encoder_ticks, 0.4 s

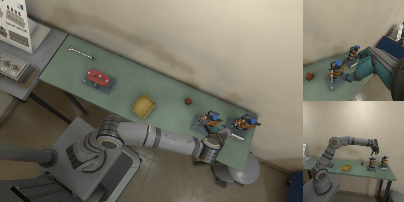R joints 26 29 -42 75 60 57 -23, 465 -381 252, 36 31 -88, 66 -75 0, 35, tips 12 7 105, 13 71 106, 5 37 62. Torso joints 532. Base. Camera 138 -218 1084, 29 13 -95, 58 -81 6
2339,2381,1569,2903,2726,2695,1787,35,12,7,105,13,71,106,5,37,62,532,0,0,2048

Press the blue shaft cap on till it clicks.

2329,2352,1561,2926,2710,2702,1784,35,12,7,105,13,72,106,5,37,62,532,0,0,2048
